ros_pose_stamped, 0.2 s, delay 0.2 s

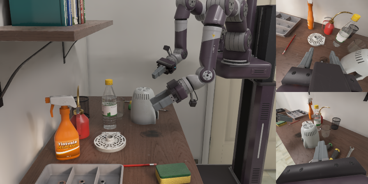R 440 111 939, 66 62 -42, 73 -66 17, 0. L 460 473 906, 86 8 -51, 10 -99 2, 56. Camera 529 1469 1246, 0 -96 -28, -100 0 1
right_pose: {position: {x: 0.4399, y: 0.1110, z: 0.9392}, orientation: {x: -0.751, y: -0.383, z: -0.517, w: 0.148}}
right_gripper: {position: 0.0000}
left_pose: {position: {x: 0.4596, y: 0.4732, z: 0.9063}, orientation: {x: -0.868, y: -0.050, z: -0.493, w: 0.017}}
left_gripper: {position: 0.0560}

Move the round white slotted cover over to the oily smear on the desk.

right_pose: {position: {x: 0.4403, y: 0.1431, z: 0.9211}, orientation: {x: -0.829, y: -0.298, z: -0.461, w: 0.102}}
left_pose: {position: {x: 0.5441, y: 0.5069, z: 0.8804}, orientation: {x: -0.908, y: -0.069, z: -0.412, w: 0.026}}
